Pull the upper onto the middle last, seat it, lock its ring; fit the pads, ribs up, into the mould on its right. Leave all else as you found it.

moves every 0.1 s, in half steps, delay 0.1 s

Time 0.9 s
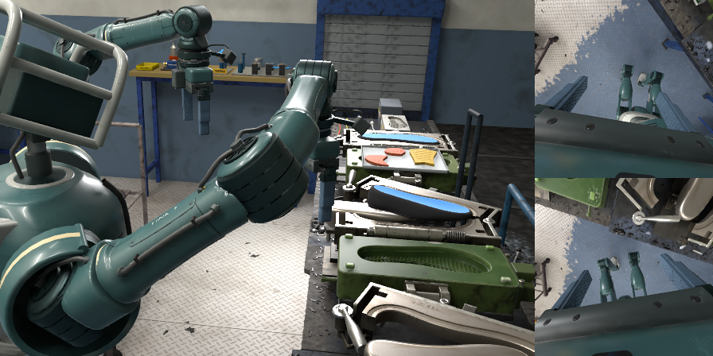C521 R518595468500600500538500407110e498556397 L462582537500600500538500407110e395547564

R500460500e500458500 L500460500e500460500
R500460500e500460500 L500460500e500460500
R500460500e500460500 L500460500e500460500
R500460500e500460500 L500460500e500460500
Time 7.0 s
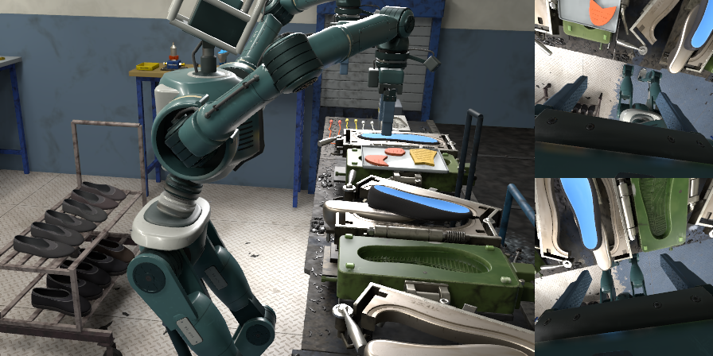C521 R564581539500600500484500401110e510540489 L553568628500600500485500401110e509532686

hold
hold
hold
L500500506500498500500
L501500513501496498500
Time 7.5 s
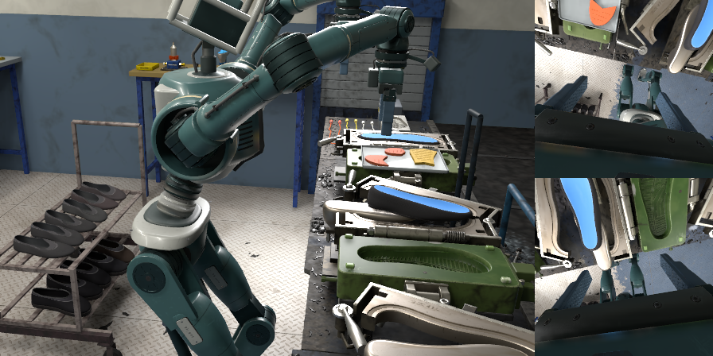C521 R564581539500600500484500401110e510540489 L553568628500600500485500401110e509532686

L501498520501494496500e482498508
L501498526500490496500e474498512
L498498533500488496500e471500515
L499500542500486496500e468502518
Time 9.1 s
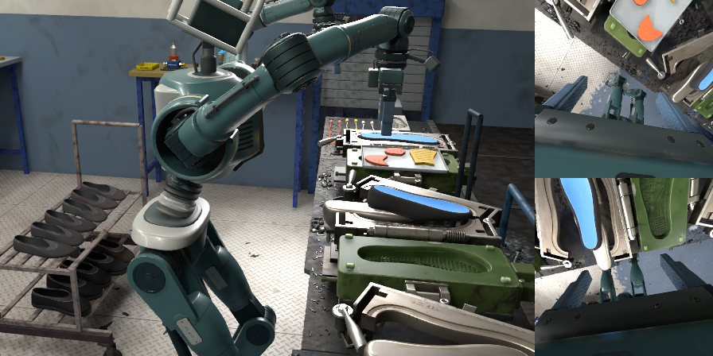C521 R564581539500600500484500401110e510540489 L547579668514598485529482406110e477551709

L489550519485494501500e480556525
L492552510484496503500e487558523
L496552500485500501500e495558519
L497554490485504501500e500558517
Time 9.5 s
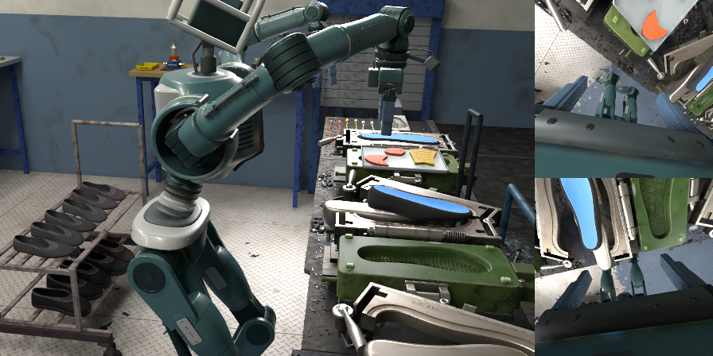C521 R564581539500600500484500401110e510540489 L545590671514595473531470410110e474564714

L499550480487506501500e507554515
L502546473487508501500e517552513
L503542469489510502500e522548510
L502540465491512501500e523544508
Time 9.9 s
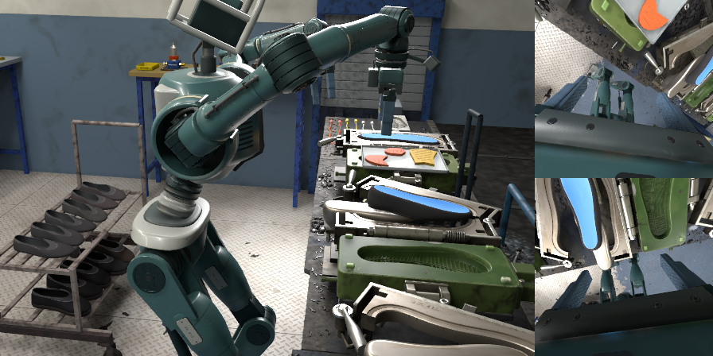C521 R564581539500600500484500401110e510540489 L546600665511592463526461411110e476575717

L502534460493514502500e528536506
L503530458494514500500e526532505
L500526460496514500500e528530504
L500522460496514500500e532522501
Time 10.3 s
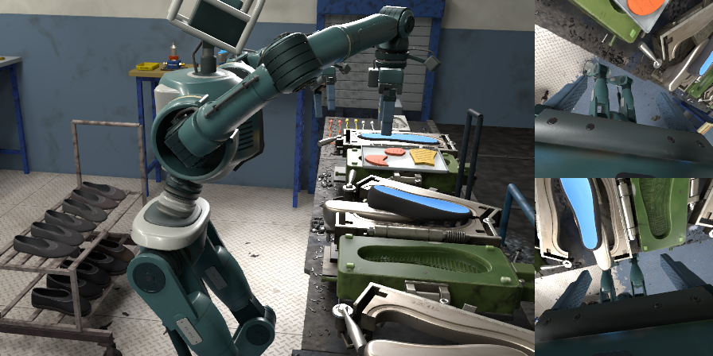C521 R564581539500600500484500401110e510540489 L546607656506590458516457411110e482583718

L499520461498514499500e530514500
L498518465500512500500e525510501
L497514469500512500500e523508500
L498512471501512498500e522506499
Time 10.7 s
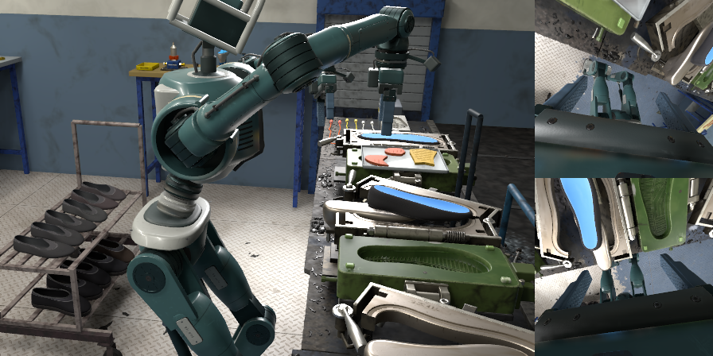C521 R564581539500600500484500401110e510540489 L545611649502590457508457410110e488585717

L498510476501510498500e519504501
L499508480501508498500e515502499
L499506485501506498500e513500500
L498504489502504501500e511500500
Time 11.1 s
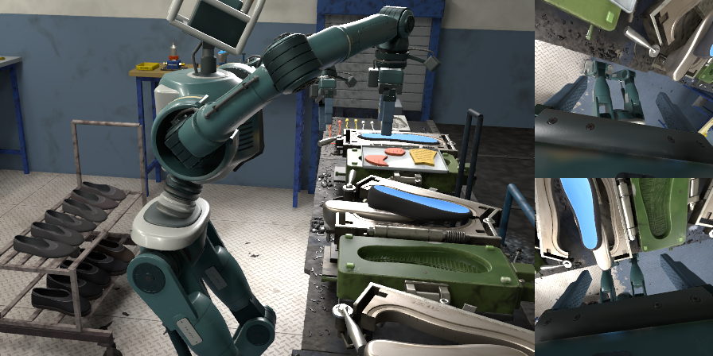C521 R564581539500600500484500401110e510540489 L545613644501590457501457410110e492586717

L496502492500504500500e506500500
L498502495500502500500e502500501
Le501500503
hold
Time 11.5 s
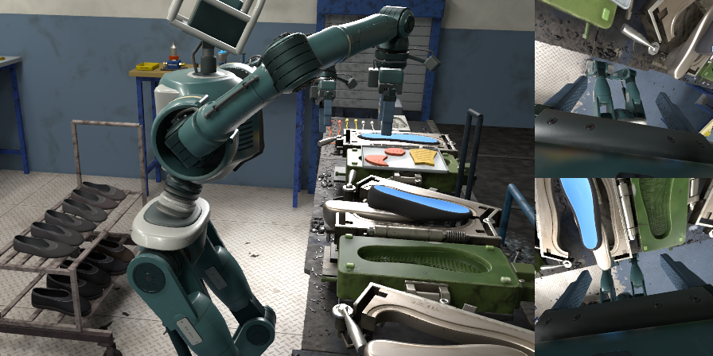C521 R564581539500600500484500401110e510540489 L544613643500591458500458409110e493586717

hold
R500518513501500498460 L497508484
R499538525500500496460 L496518464
R501556539498500493460 L495528449
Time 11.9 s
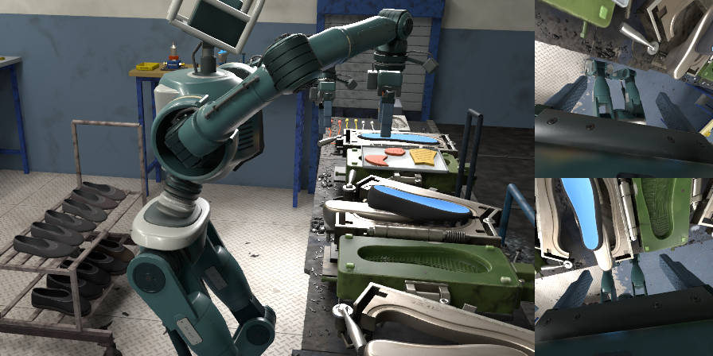C521 R564585542502600500484500401098e511541489 L544615639500591458500458409110e495586716

R502568548498500493468 L494530442
R500576551499498491500e520508520 L495524451
R500578553499498491500 L496518464
R499576555499500491500 L498510482
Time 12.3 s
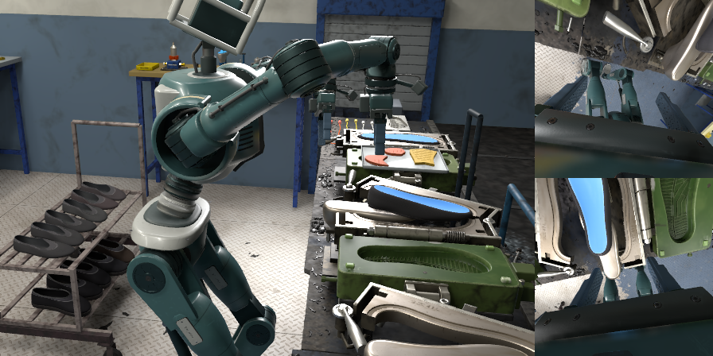C521 R565601553508600499485500401066e516543493 L542620629500591458500458409110e503586714

R501576554499500491500 L500502496
R500572551500498489500
R500566547499498491500
R499552536500500494500e518506532
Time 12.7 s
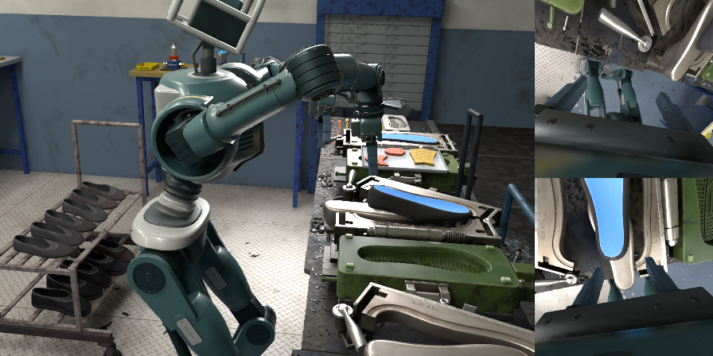C521 R565617564515599497485499401066e523547501 L542621628500591458500458409110e503586714

R500536523
R500518513501500498500
hold
hold
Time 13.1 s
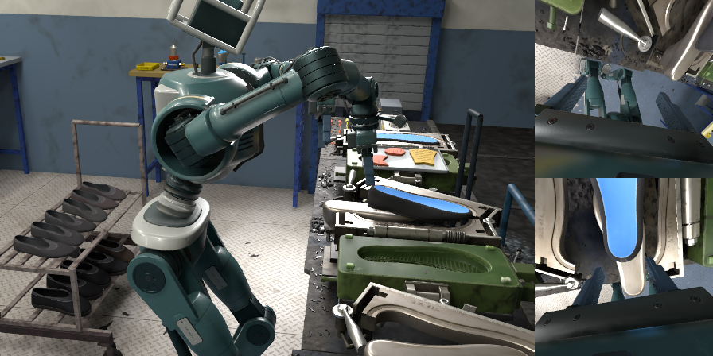C521 R565622568517599497485500401066e524547504 L542621628500590457500457410110e503586714

hold
R499524497
R500548496
R500558496
R501554498500500500460
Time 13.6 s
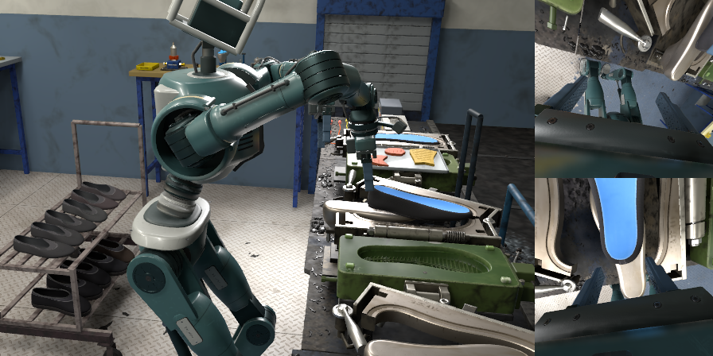C521 R565629567517599497485500401066e526551504 L542621628500590457500457410110e503586714

R501546498500500500460
R503534499501500498460
R500518500501500498460
R500506500500500500460
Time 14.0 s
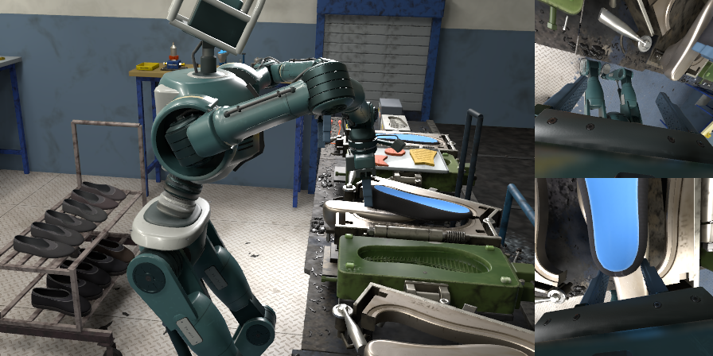C521 R566638567517598498485500401041e528554504 L542621628500590457500457410110e503586714

R500500500500500500490
R500500500500500500490
R500500500500500500490
R500500500500500500490
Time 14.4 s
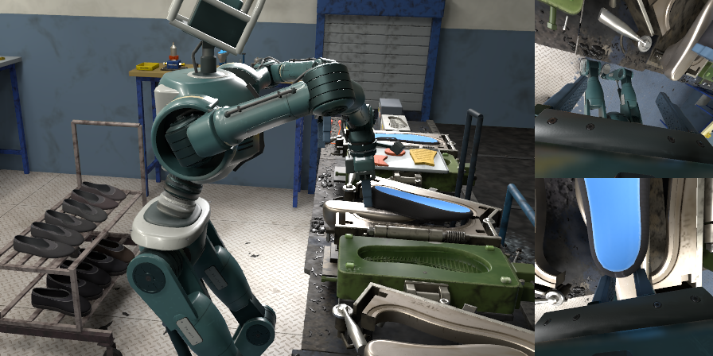C521 R565638567517598498485500401020e528554504 L542621628500590457500457410110e503586714

R500500500500500500492
R500500500500500500493
R500500500500500500494
hold
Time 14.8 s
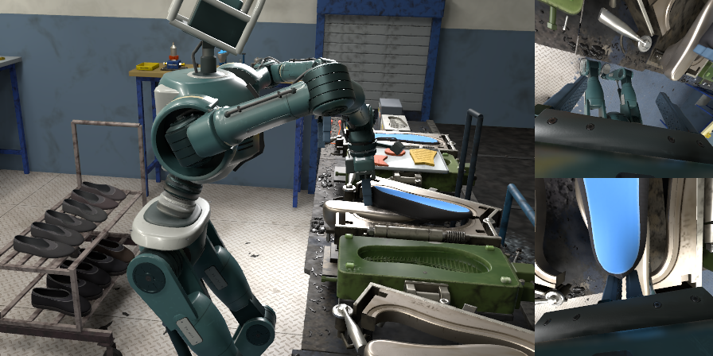C521 R565638567517598498485500401004e528554504 L542621628500590457500457410110e503586714

hold
R500498500500500500505
R500498500500500500495
hold
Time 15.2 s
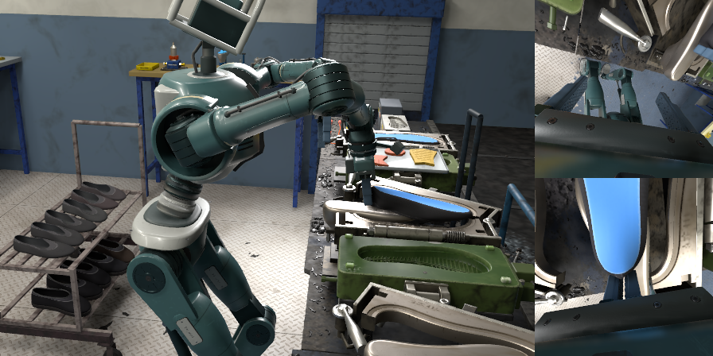C521 R565638567517598498485500401007e528554504 L542621628500590457500457410110e503586714

hold
R500502500
hold
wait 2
R485486505500498504500
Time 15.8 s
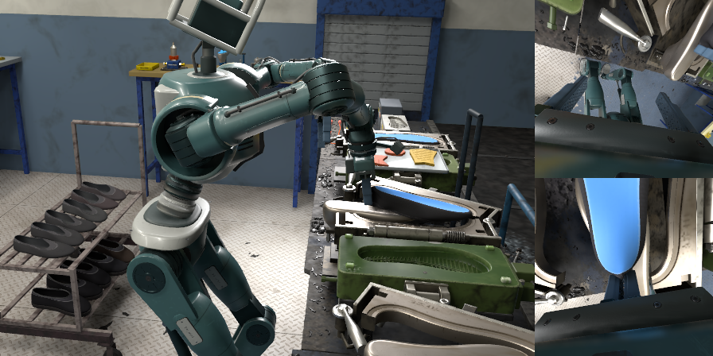C521 R565638567517598498485500401003e528554504 L542621628500590457500457410110e503586714

R471470509501494509500
R469462510500492511500e489482496
R478462509501490513500e492486497
R504468506500488511500
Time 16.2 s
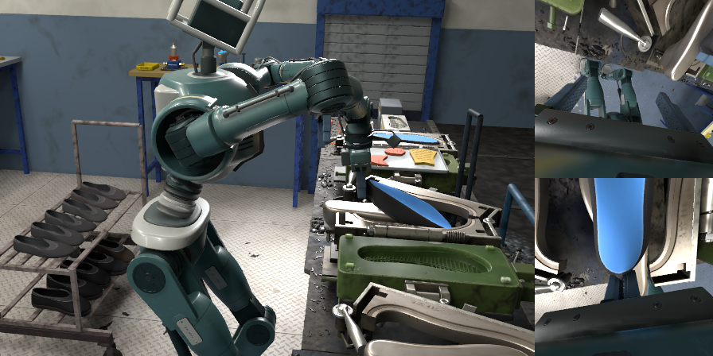C521 R560632568511599499490500401003e527552504 L542621628500590457500457410110e503586714

R533478504500488506500
R560490505499486504500
R580496508499482502500
R596502510500478500500
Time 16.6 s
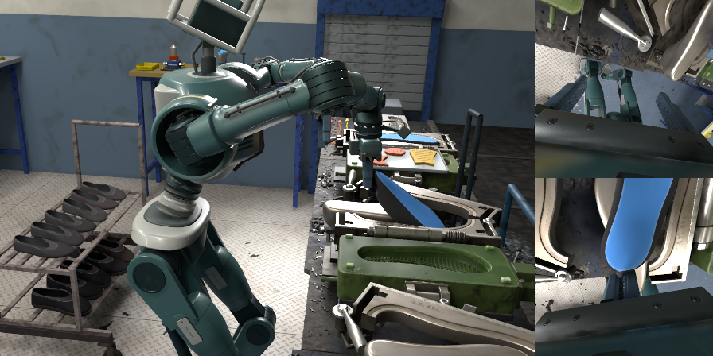C521 R569627570506600500500500400003e530556507 L542621628500590457500457410110e503586714

R598506513500476500500
R578512518500478500500
R552522521501484498500
R516536514501494498500
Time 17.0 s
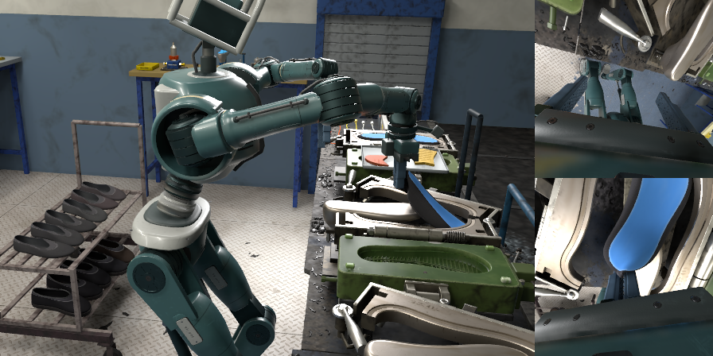C521 R587629573504600501516500401003e536565517 L542621628500591457500457409110e503586714

R488544504501504498500e504508501
R467536490500512500500
R455522479500514500500
R445510471500514500500
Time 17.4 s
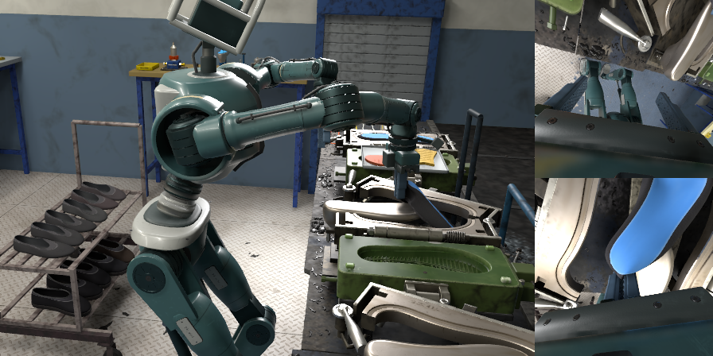C521 R584637572505600501512500401003e535565513 L542621628500590457500457410110e503586714

R439504469500512500500
R438502473499510502500
R437502479499510502500
R435500485499510502500
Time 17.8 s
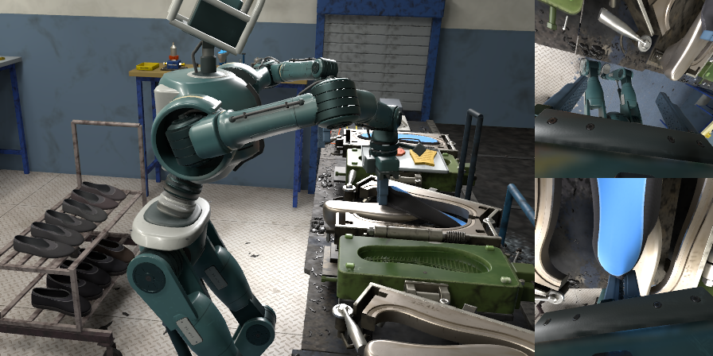C521 R571638567506600500503500400003e531560504 L542621628500590457500457410110e503586714

R433500492499510502500
R432500500500508504500e485476488
R431500507500508506500
R433500507500506513500
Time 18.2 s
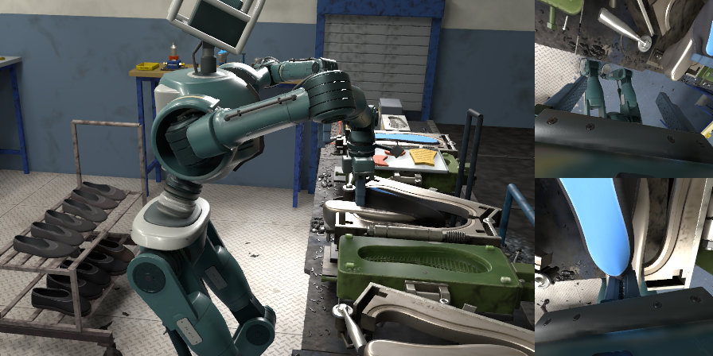C521 R556638566504600500496500400003e528555501 L542621628500590457500457410110e503586714

R436500506500502517500
R437500498498498523500
R439500486495490526500
R447500470489482524500
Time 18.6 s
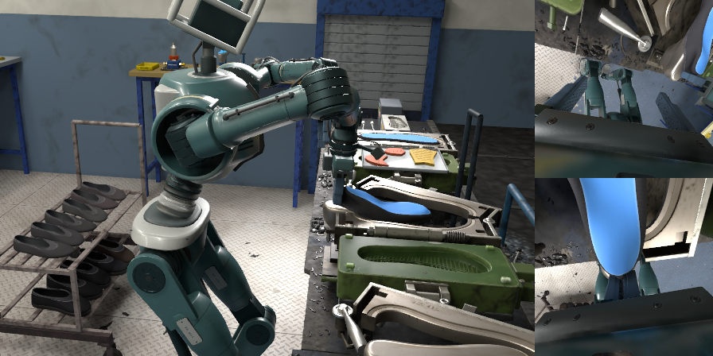C521 R543638566491600499496499400003e527556499 L542621628500590457500457410110e503586714

R454502457484474520500
R458502452481472516500e498496499
R460502453482476515500e497494501
R466500466487484512500
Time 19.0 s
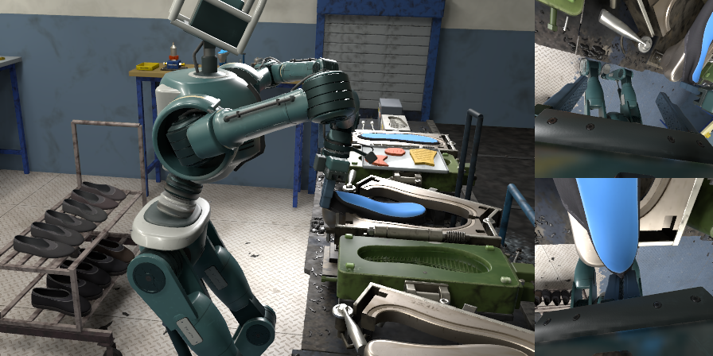C521 R537638559483598488514490401003e527556498 L543621629499590457500457410110e503586714

hold
hold
hold
R478516490500500506500
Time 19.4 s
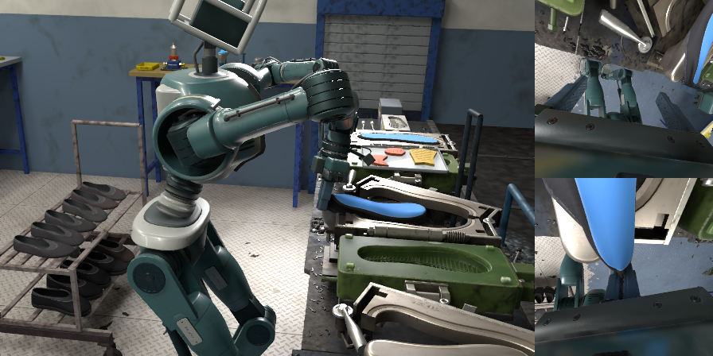C521 R535638557481597484519488403003e527556498 L543621629499590457500457410110e503586714

R477532494504502508500
R473532503508506512500
R470528512511508517500
R467518526516512521500
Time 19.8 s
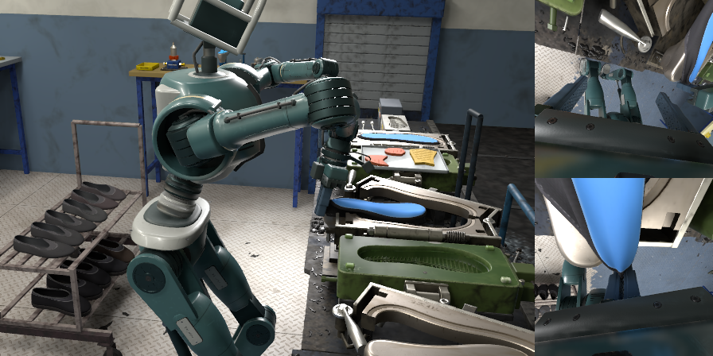C521 R534643559476597491516494402003e528562496 L542621628500590457500457410110e503586714

R466508541523514525500
R469502548528514523500
R472500552530512516500e502532484
R477494557532512512500e500528483
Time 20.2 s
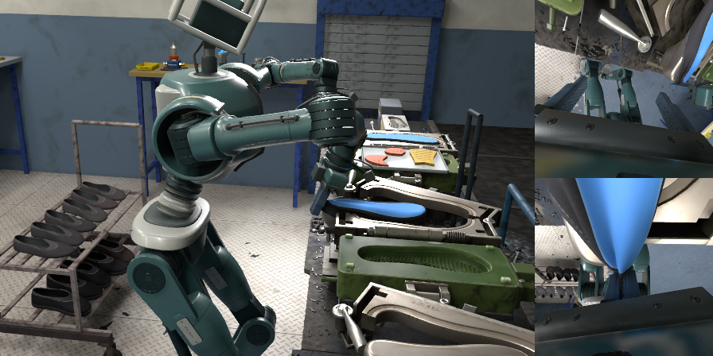C521 R531644567464593511505513401003e529569493 L542621628500591458500457409110e503586714

R482492560533512508500e500532487
R489490560531510507500
R492490555528508506500
R493496547522504504500
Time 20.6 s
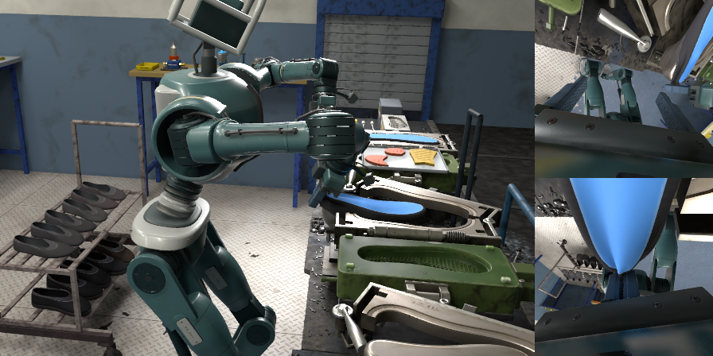C521 R532642576462586533495534406003e529575490 L542621628500591458500458409110e503586714

R496504535515502501500
R496512522507498494500
R495520513497496486500
R494524504485498482500
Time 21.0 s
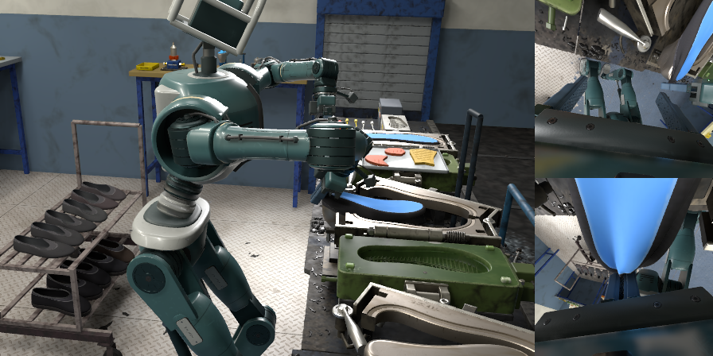C521 R533643580465585540494540409003e529576490 L542621628500591458500458409110e503586714

R495526496478502479500
R495526492474506478500e505448538
R494528487472510479500e505446544
R495528485470512483500e506452553
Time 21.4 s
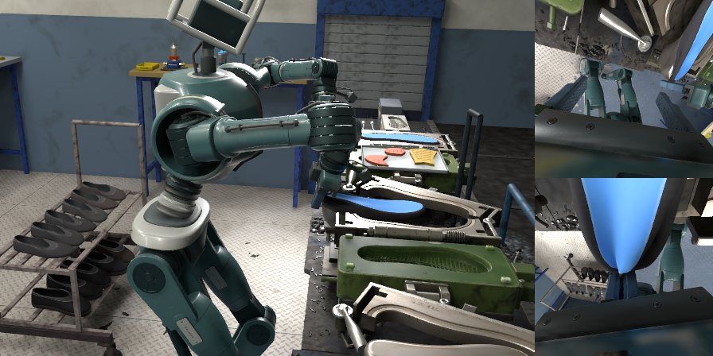C521 R534646578481595525495525403003e530564497 L542621628500591457500457409110e503586714

R494530483470512484500
R494532483469512486500
R494532481472512490500
R493530485482508496500
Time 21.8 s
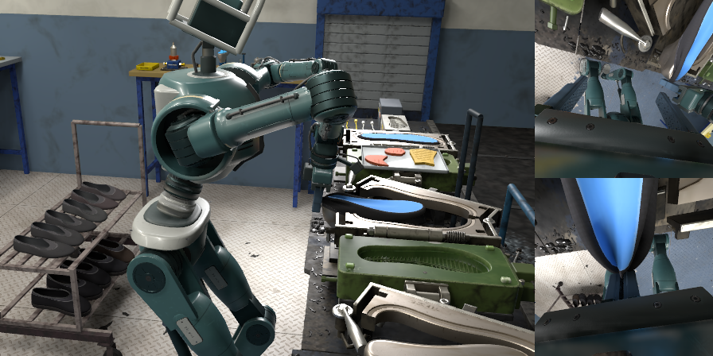C521 R534648576496600506488505401002e530555508 L542621629500590457500457410110e503586714

R492526488491504501500
hold
R492524493
R492524493499500504500
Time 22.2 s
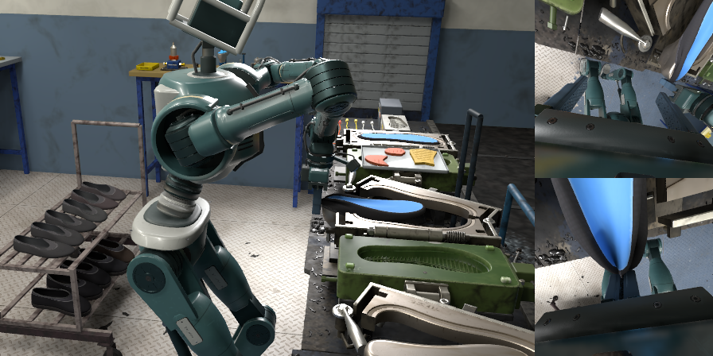C521 R534649575498600501485501401002e530554510 L542621628500590457500457410110e503586714

hold
R491520495502498505500
R489510500512492513500
R485500505522488521500
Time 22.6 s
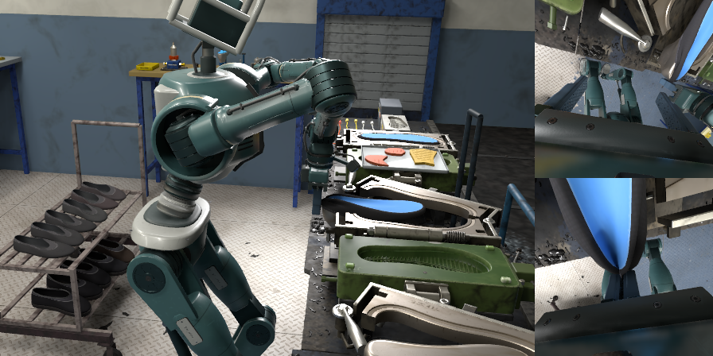C521 R534648575497600503486503401002e530556507 L542621629500590457500457410110e503586714

R483492511526486522500
R484484515528486523500
R482480521527486525500
R480478525527488525500
